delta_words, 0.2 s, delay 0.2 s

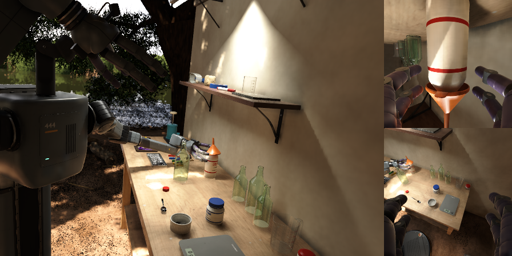R -138 38 689, 62 61 49, 66 -7 -75, 151, tips 22 -87 176, 22 87 176, -22 87 176, -22 -87 176. L 172 514 1607, 85 13 -51, 51 -2 86, 101, tips 22 60 176, 22 -60 176, -22 -60 176, -22 60 176. Camera 1537, 2 22 98, 99 -11 0

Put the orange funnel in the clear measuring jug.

R right 0 L right 6 down 4 near 3 tipaway 0 open 4t500503500i500498500m500498500r500502500
